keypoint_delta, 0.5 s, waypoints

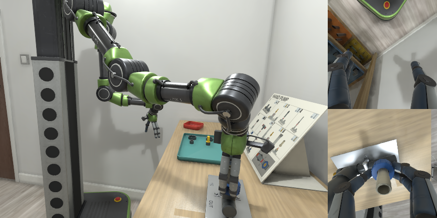R 172 267 437, 0 100 -1, -42 -1 -91, 38, tips 0 -28 144, 12 28 146, -12 26 146. L -76 415 1298, 0 100 0, -59 0 81, 126, tips 0 75 145, 12 -74 147, -12 -74 147. Camera 1103, 1 18 98, 100 -3 0

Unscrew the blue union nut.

R503499496498500512503502495t500496500i500504500m500504500 L501500499500500500500500500
